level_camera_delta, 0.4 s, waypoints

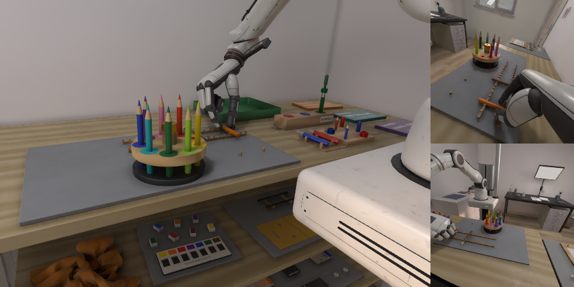R 36 234 810, 18 93 -31, -86 0 -50, 4, tips 22 48 176, 23 85 178, 9 61 105, -14 57 94, -30 55 84. Base. Camera 273, 2 35 94, 100 -4 0

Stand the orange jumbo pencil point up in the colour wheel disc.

R500507500500500500499t500500500i500500500m500500500r500500499l500500500 B500500500
